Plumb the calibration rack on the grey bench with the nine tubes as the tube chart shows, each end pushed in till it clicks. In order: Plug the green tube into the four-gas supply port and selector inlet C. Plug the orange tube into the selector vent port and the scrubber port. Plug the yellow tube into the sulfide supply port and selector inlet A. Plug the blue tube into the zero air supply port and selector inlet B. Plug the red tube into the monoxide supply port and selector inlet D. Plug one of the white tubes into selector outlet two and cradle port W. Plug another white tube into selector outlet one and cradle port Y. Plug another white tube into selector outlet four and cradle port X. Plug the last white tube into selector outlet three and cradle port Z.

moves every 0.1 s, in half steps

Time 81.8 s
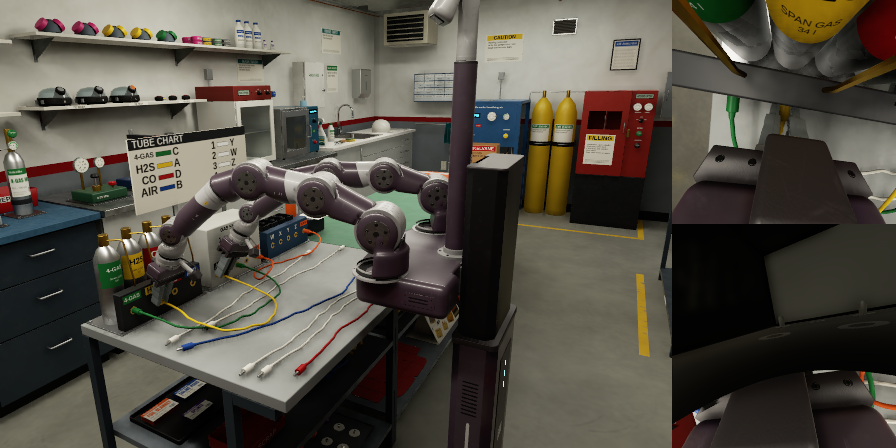C516 R405647609453588500549526583015e492564602 L373642556464592518550503586015e449553531

R485498509 L488498511
R491498506 L491498508
R494498503 L495498505
R498498502 L498498502
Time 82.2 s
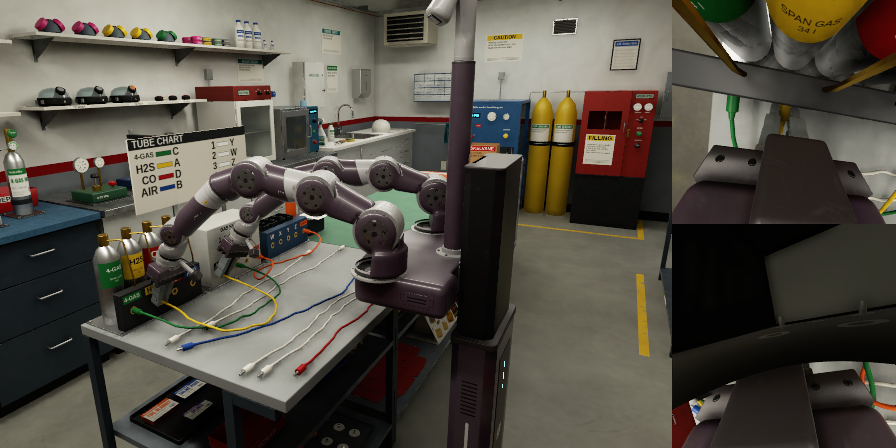C516 R405647608452588500549526583015e493562602 L373642556463591518550503587015e450552531

R498498502 L500498502
hold
R498498502
hold
R502498502500500500500 L502498502
hold
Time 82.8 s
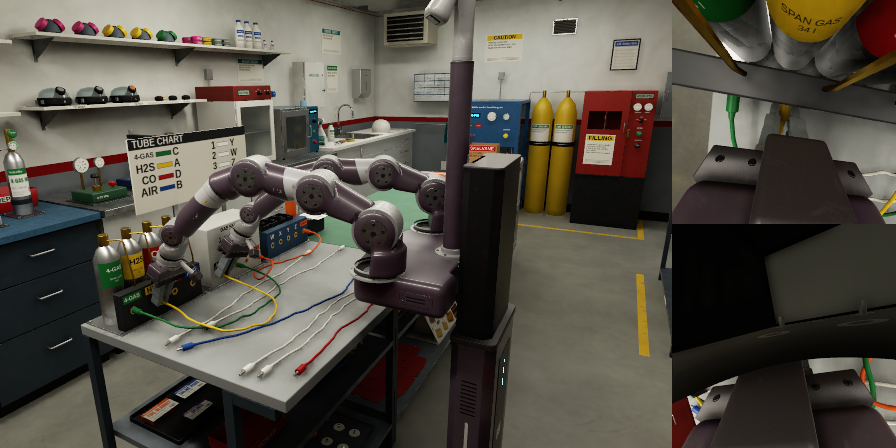C516 R405647608452588500549526583015e493561602 L373642556463591518550503587015e450550530

hold
hold
R502498500500500500510 L502498500500500500510
R502498500500500500508 L502498500500500500508
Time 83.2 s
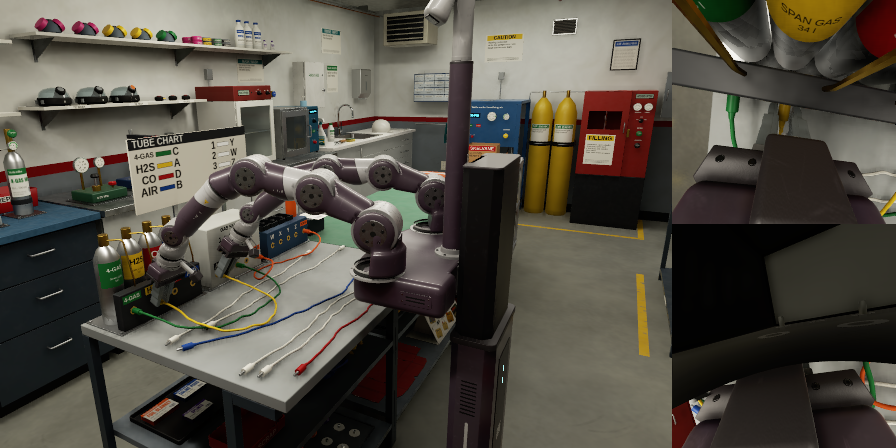C516 R405647608452588500549526583022e493561602 L373642556463591518550503587025e450550530

hold
hold
hold
R512488500500500502500 L512486498
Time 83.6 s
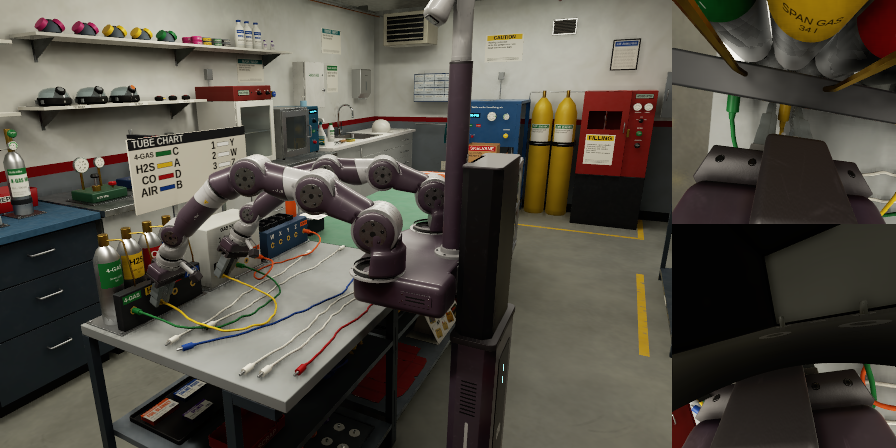C516 R405647608452588500549526583023e493561601 L373642556463591518550503587023e450550530

R524474497 L521472492
R542464498502506498500 L531462482500494498500
R562462502502514491500 L539462472499486494500
R582470513503524483500 L540468466498478490500
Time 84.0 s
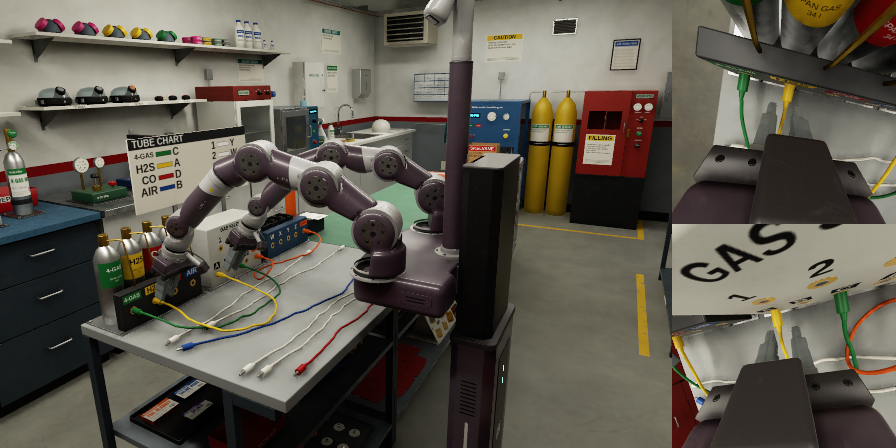C516 R415640608455589504555524580023e497550600 L379635551464592516544502590023e454542529

R598482522503534475500 L539478462497472486500
R612492529506544470500 L541490458497466486500
R625494535506548470500 L542496451497460486500
R636498539507550474500 L541498449496458491500
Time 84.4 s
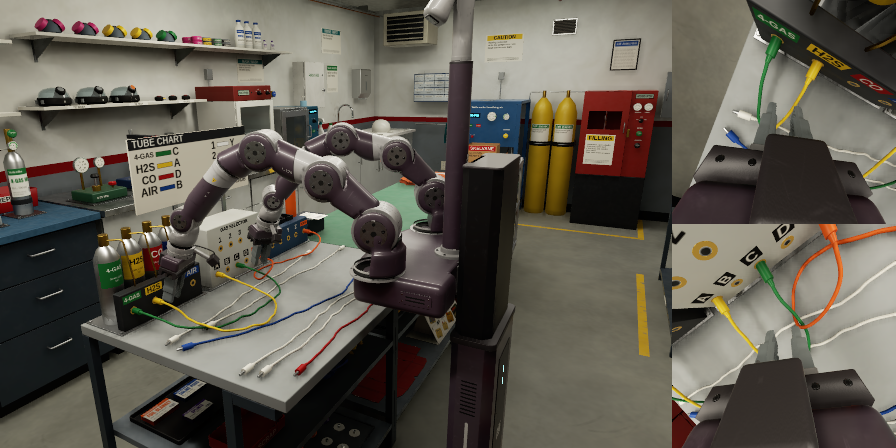C516 R435638614473595517577511563023e504538599 L386633543469595508524500597023e458535526

R638500539509550482500 L539500450497460494500
R639502543510550488500 L536504452498462500500
R637502543509546492500 L532506455498466502500
R635506543509544494500 L529506458497468505500
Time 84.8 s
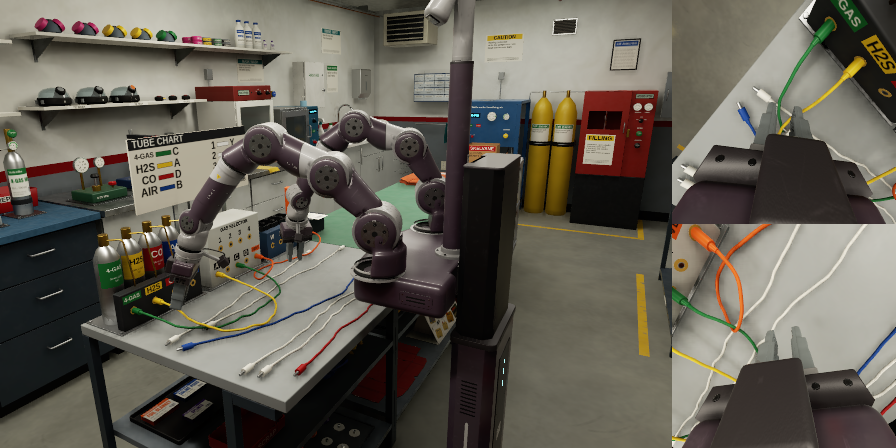C516 R467638623490595529595501530023e514529600 L394635532469595498493500600023e460531524

R636506541509544496500 L527508458495468507500
R637506543510544498500 L529510458496466509500
R635506543510544500500 L529510458498466511500
R635508543510544500500 L525510461498468511500
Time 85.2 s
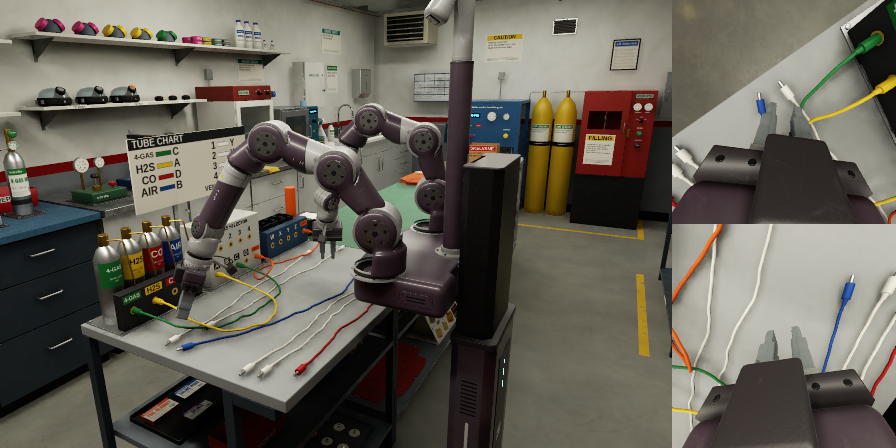C516 R494640631500593537600500499023e525525602 L400637523465593488470501595023e463530522

R634508541510544500500 L524510465498470509500
R617512538510538500500 L521512470497472507500
R595518539508534498500 L519518472499474506500
R564524537506528499500 L514524479499476506500
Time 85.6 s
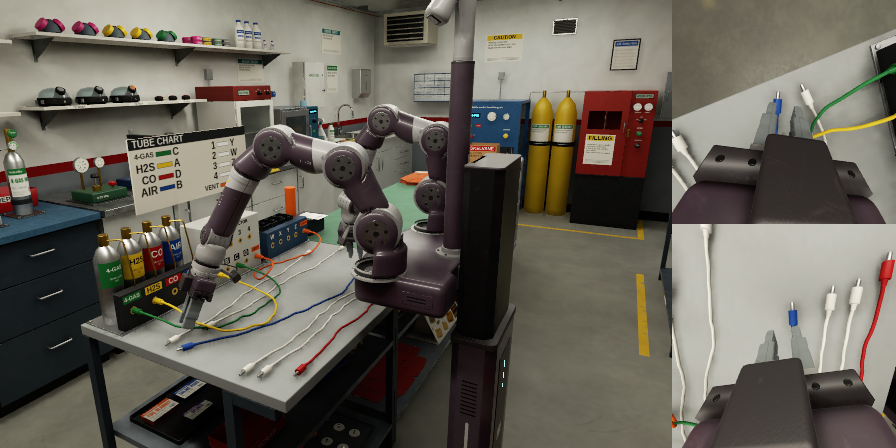C516 R517643639510591540596501473023e535526605 L404641517463591480452499587023e466533521

R539526531504522499500 L508528488499480504500
R520520521502514498500 L505520495
L504508497500496500500
R502500502
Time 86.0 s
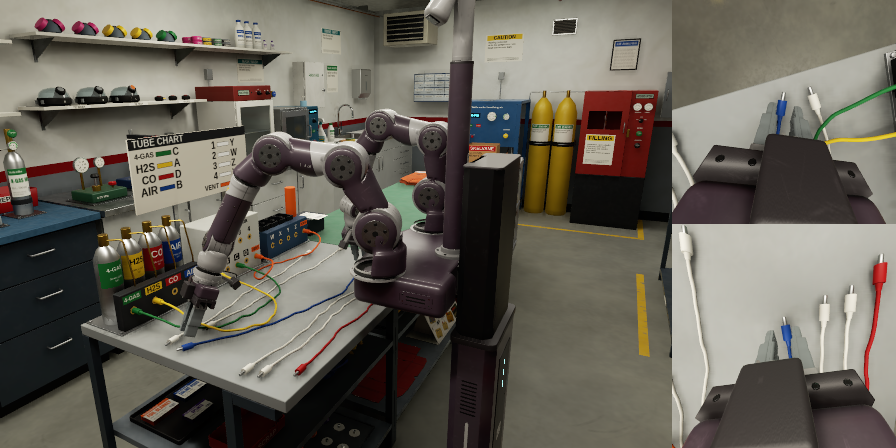C516 R520647643514591540594500465023e534529609 L404645516464590477445499584023e465537521

hold
hold
R502510502 L502508500
R504522501 L504522499498498498500
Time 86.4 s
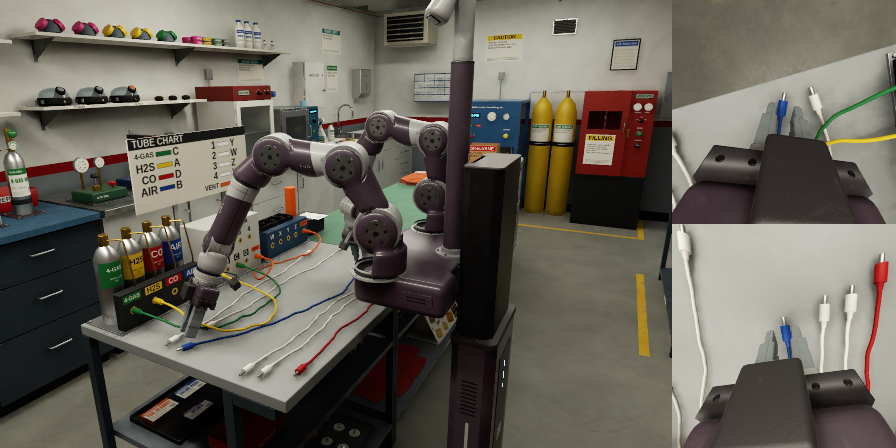C516 R520648643514591540594500465023e534530609 L404646515464590477445499584023e465537521

R504530499 L504530499498496498500
R502532500 L502532500500498500500
R502526500 L502526500
R504518499 L504516499
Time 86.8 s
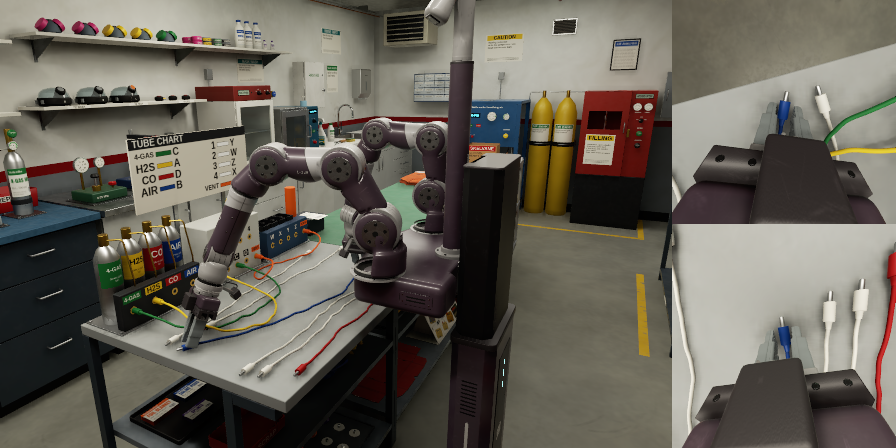C516 R520655643515591540594500465023e532536610 L404653515465591476444500583023e463543522

R502510500 L502508500
R502506500 L504506499
hold
hold
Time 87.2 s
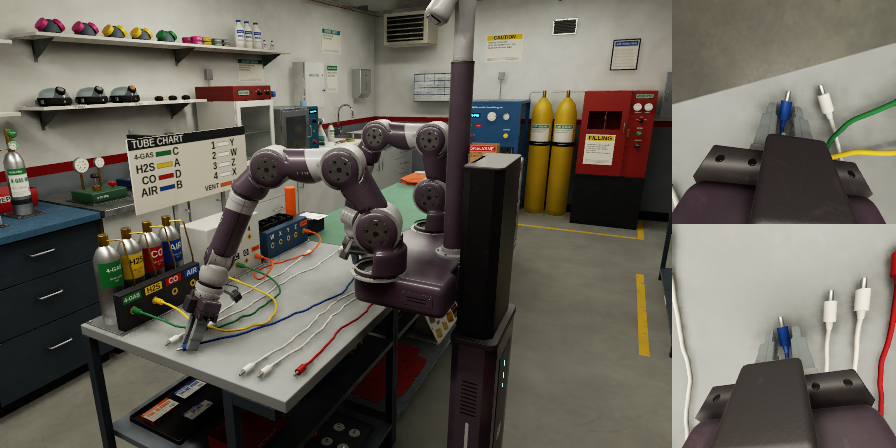C516 R520655643515590540594500465023e531537610 L405654515465591476444500583023e463544522

R500504500500500500477 L500498502500500500477
hold
hold
hold
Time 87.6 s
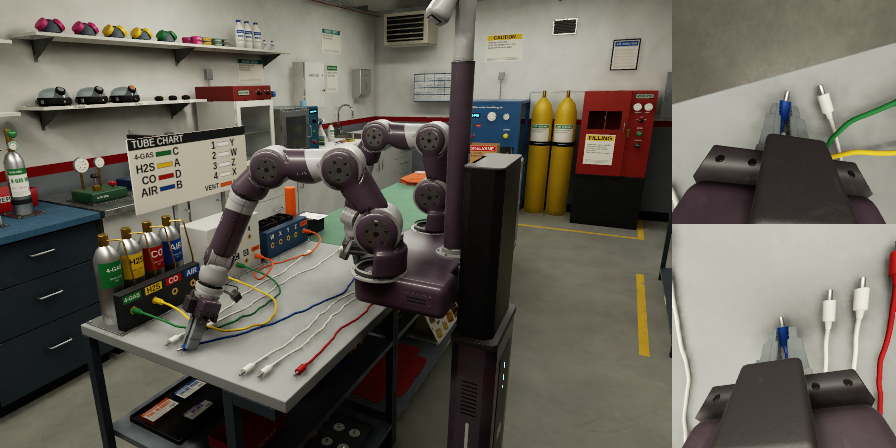C516 R520655642515590540594500465014e531537610 L405654515465591476444500583015e463544522

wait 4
L500498502
hold
hold
R500484498 L505480503
R497464493501496504500 L510458508498504502500
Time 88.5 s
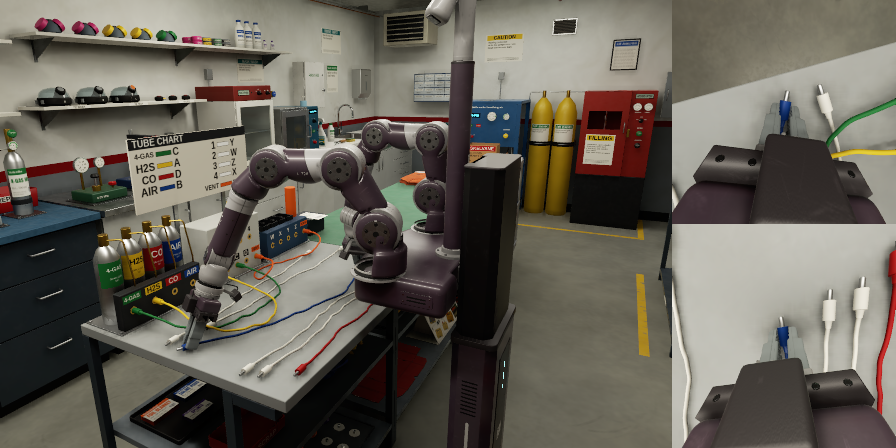C516 R520655642515590540594500465014e531536610 L405653516465591476444500583015e463543522

R492438479500486502500 L520434517500512500500
R482422469498476500500 L529420525500522498500
R446436462496464501500 L523432546501530496500
R407460461493456503500 L511458567501536494500
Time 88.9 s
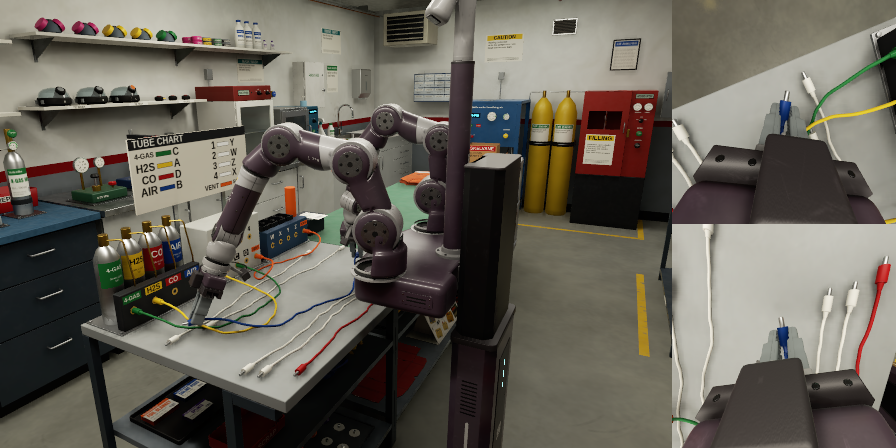C516 R514641636506591541598502482014e537525603 L409638522462591482457500590015e471530523

R377482463491452504500e455488490 L500482575500538492500e503484514
R363494463489450506500 L497492578500538492500
R360500462489448506500 L497496580500538492500
R364500461489448508500 L499496582502540491500
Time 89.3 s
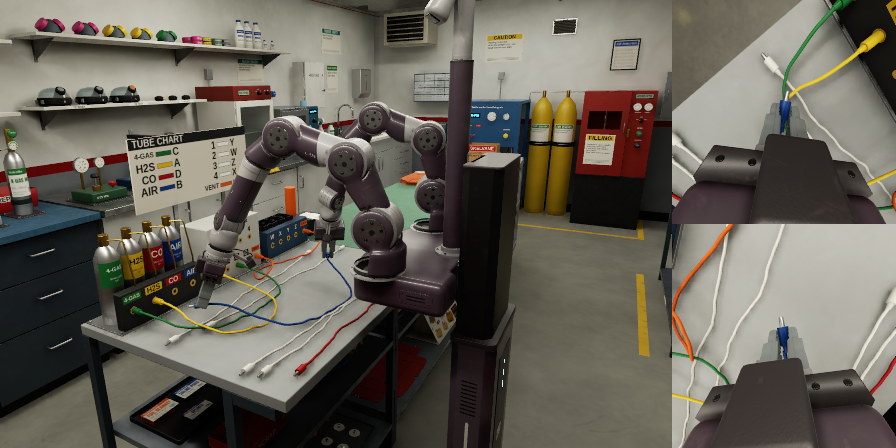C516 R487639629490593534598504517014e526524602 L408636538463593491483503598015e471528529

R364500459489448508500 L500496584502540491500
R362500459487448509500 L498496584502540491500
R362500459487450509500 L498498584502540491500
R366498463489450508500 L497498582502540491500
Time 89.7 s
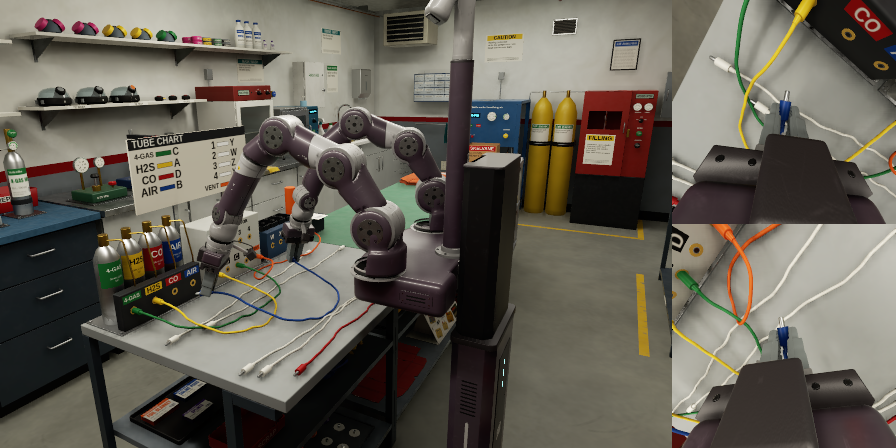C516 R458639621476595520586511550014e512528602 L407635555468595502512502599015e468528535

R371500464491452508500 L495500578503536495500
R382502470494456509500 L489504571504532499500
R401508481498464513500 L485508562504528501500
R417512492501470514500 L480512557505524505500
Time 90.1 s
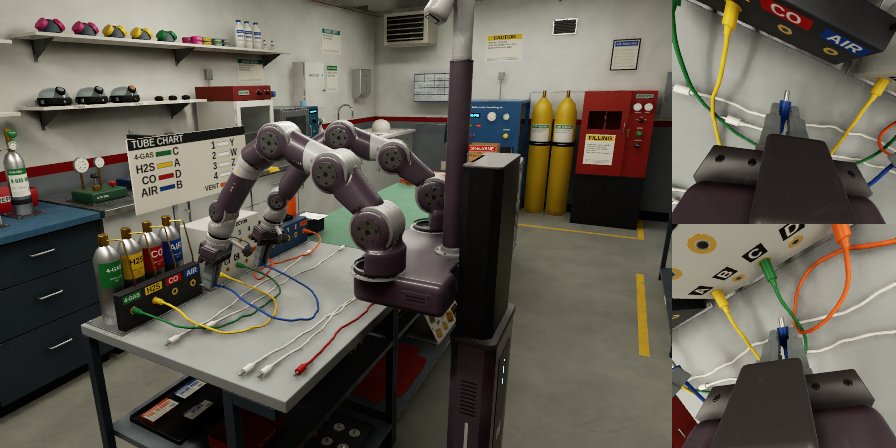C516 R433640615467594508566517573014e502537603 L405636570471595510535500594015e466532541

R427516502505476515500 L474516554506522511500
R434520509507482517500 L467522551507520513500
R443520511509486515500 L468522545507516515500
R455518511509488513500 L472518536507512513500
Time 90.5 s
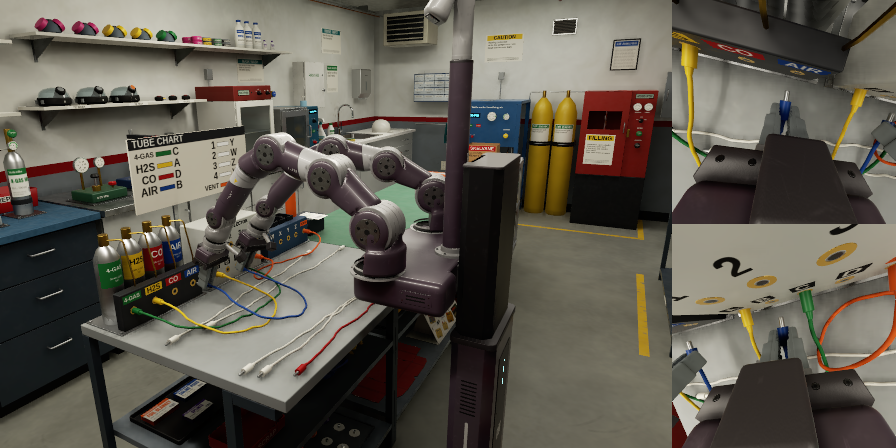C516 R420644616458591507554519582014e497548604 L399640580467593517547500588015e462540545

R476510505 L483510520506508509500
R492502502
hold
R504498499500500502500
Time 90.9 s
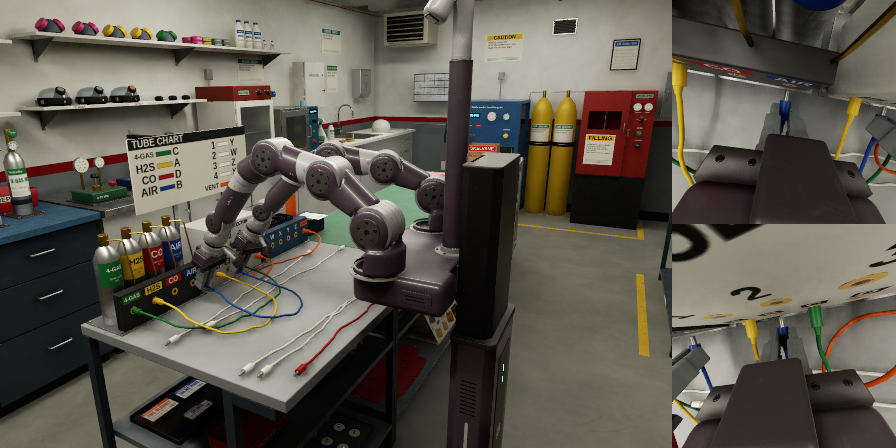C516 R415646617454589507550519584014e496551604 L396642583463590522551500586015e461542545

hold
hold
L502498502
R500500500 L501498504
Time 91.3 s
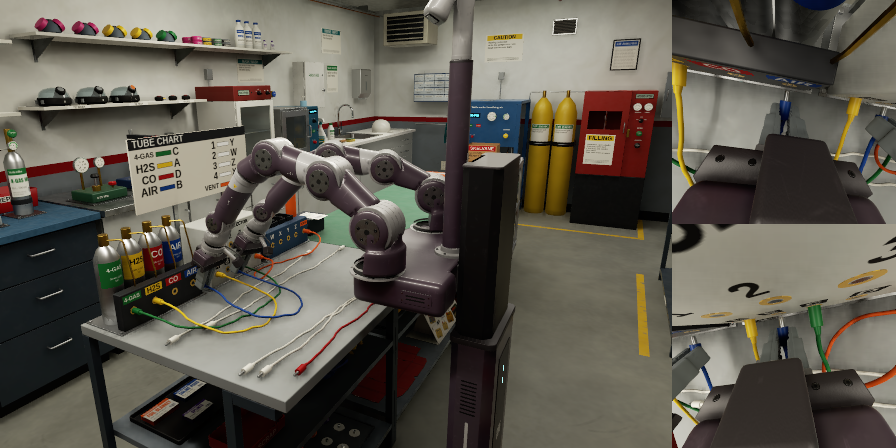C516 R415646617454588508550519584014e496551604 L396642583463590522551500586015e461542546

R496502499 L497500507
R494500501 L495500507
R494498503 L495498505
R495498505 L495496505
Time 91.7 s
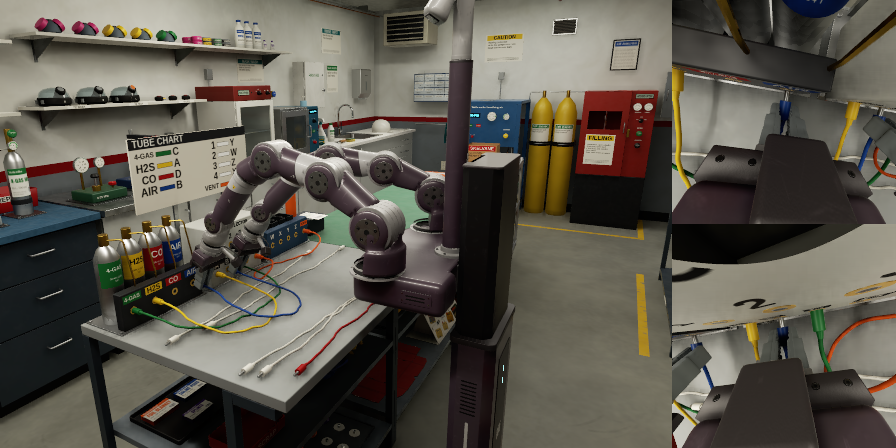C516 R414647617454588507550519585014e495552604 L394642585463590522551500586015e461543546

R495498505 L493496505
R493498505 L493498505
R491498506 L491498508
R489498508 L489498508
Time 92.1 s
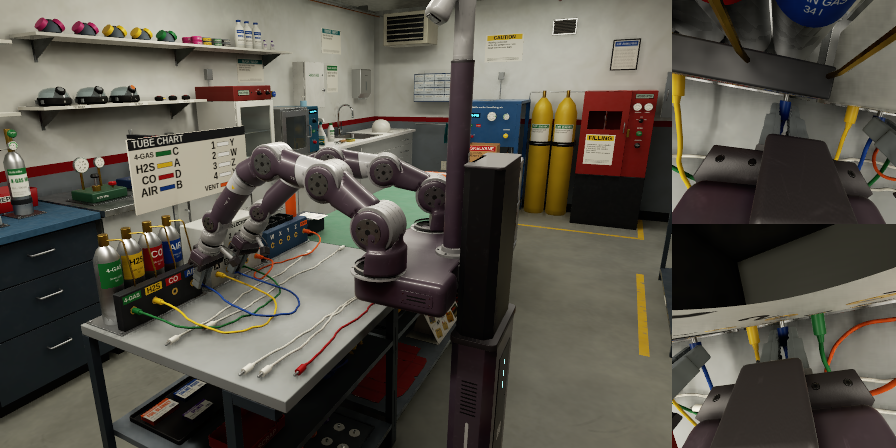C516 R412647618454589507550519584014e494554605 L393642585463591521551500586015e460545547

R485498509 L488498511
R487498509 L487498509
R484498511 L486498511
R482498512 L484498511
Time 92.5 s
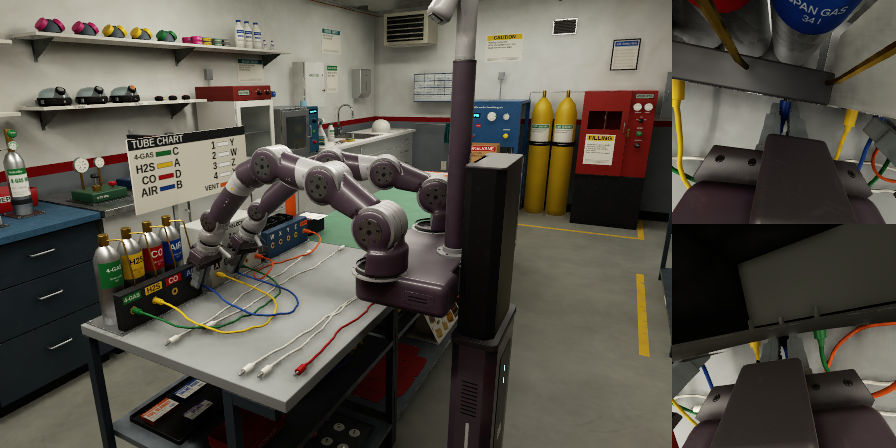C516 R411647618455589507550519585014e494556605 L392642586464591521551500586015e459547547

R478498514501500504500 L480498514
R480498512 L478498514
R480498512 L482498514
hold
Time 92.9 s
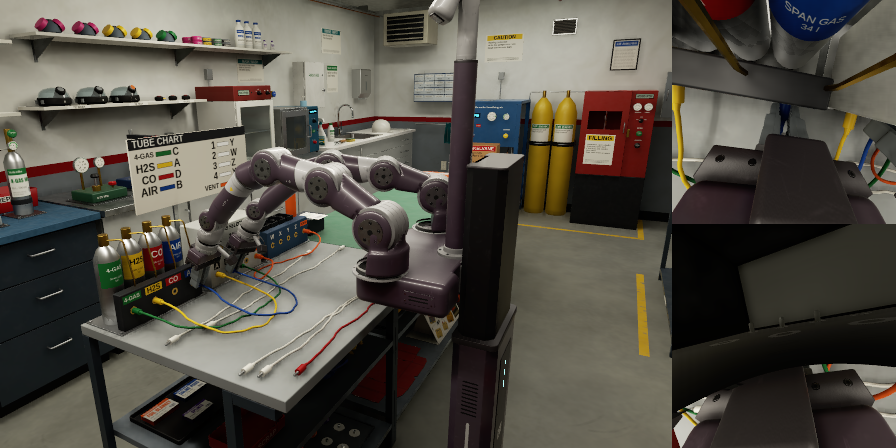C516 R411647619456589506550519585014e493558606 L391642586465591520551500586015e458549547

hold
R484500511 L486498511
R487500509 L489498508
R491500506 L495498505
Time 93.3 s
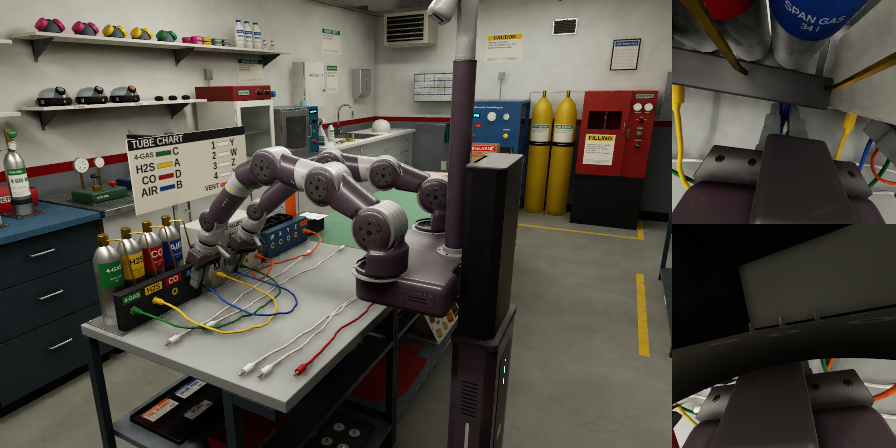C516 R411647619455589506550519585014e493558606 L391642586464591521551500586015e459548547

R496500503 L499498504
L500498502
hold
hold
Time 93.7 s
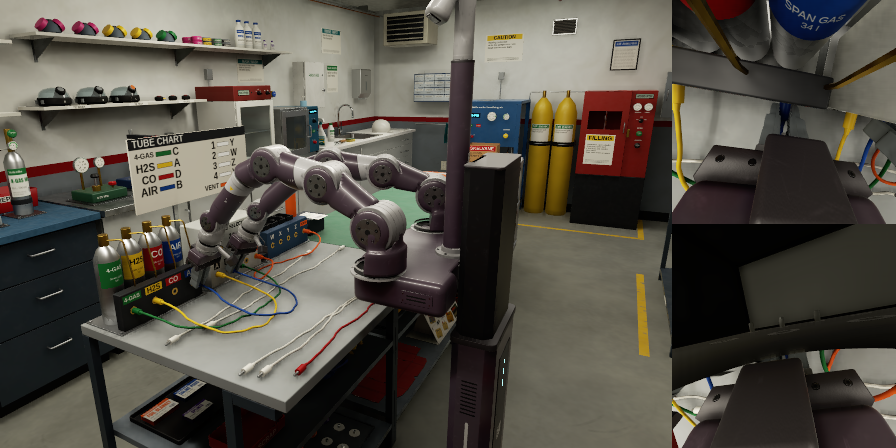C516 R411647619454589507550519585014e494556605 L391642586463590521551500586015e459547547

R502498500500500500500
hold
hold
hold
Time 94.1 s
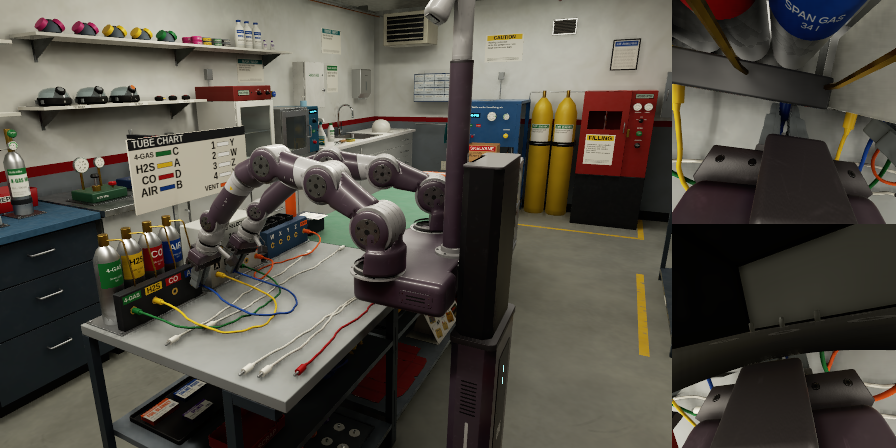C516 R411647619455589507550519585014e494556605 L391642586463591521551500586015e459546547

R502498500500500500510 L500498502500500502510
R502498500500500500509 L500498502500500502509
hold
hold
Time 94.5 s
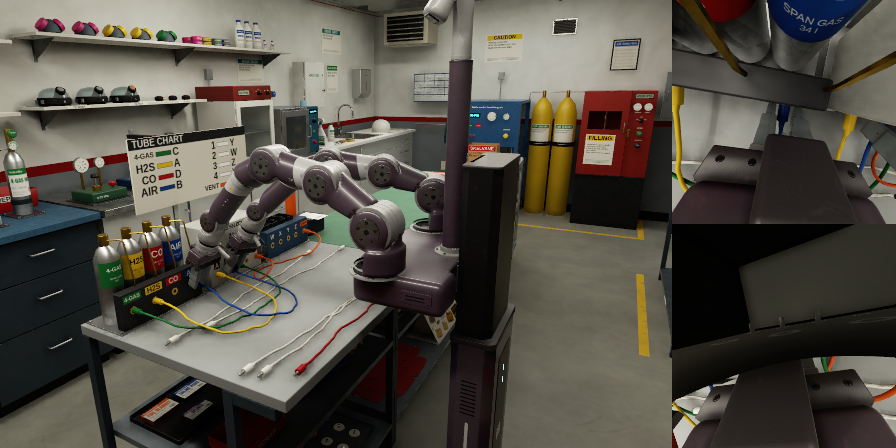C516 R411647619455589507550519585023e494556605 L391642587463590521551500586024e459546547

L504496499
R512486498500500502500 L513484493
R524472497500502502500 L524472487500498498500
R546464497500506498500 L536462475500492498500
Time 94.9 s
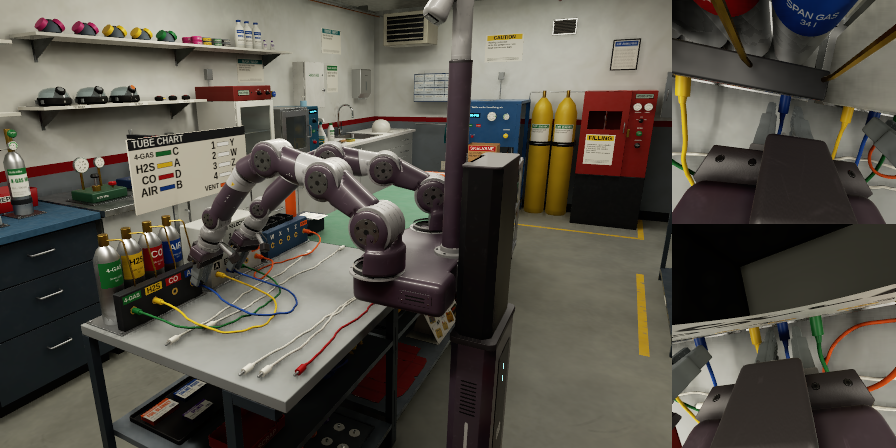C516 R414643618454588508551519584023e495552605 L394639585463590521550500587024e461543546

R569464497501512494500 L548462462499486494500
R595472504499526486500 L562470443498472490500
R618484512498536480500 L571482427495460487500
R632492517499544476500 L579490415495452485500
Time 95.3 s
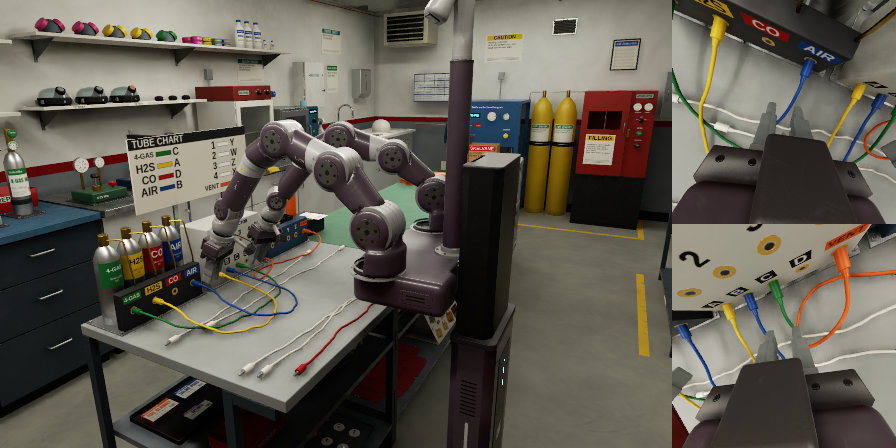C516 R434638619465593515567514573023e503537603 L407634572466593512529498596024e468531542

R640496520499546476500 L584494406493448483500
R645498523502546477500 L583498402493448487500
R645500525502546481500 L581502401492448491500
R644502529503544485500 L576504406491452494500
